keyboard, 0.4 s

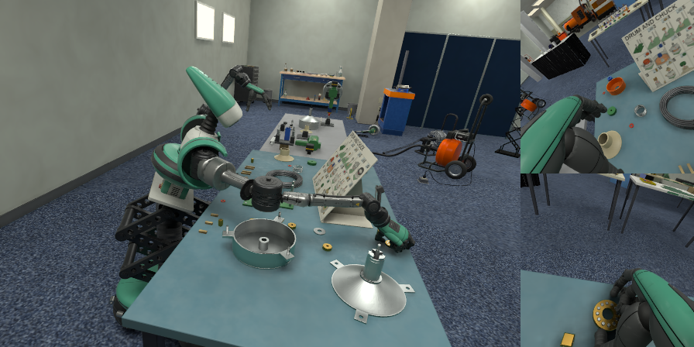R 520 598 915, 18 92 34, 89 0 -45, 33, tips 16 13 109, 16 80 110, 6 44 74, -10 40 66, -21 39 59. L 15 287 1644, 14 98 -10, -99 14 0, 96, tips 15 12 123, 21 -106 124, 4 -106 125, -13 -107 122, -28 -104 102. Base. Camera 598, 3 37 93, 100 -8 0

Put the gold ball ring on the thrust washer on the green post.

R> f4 w1 x3 thumb 0 4 -3 index 0 -2 -3
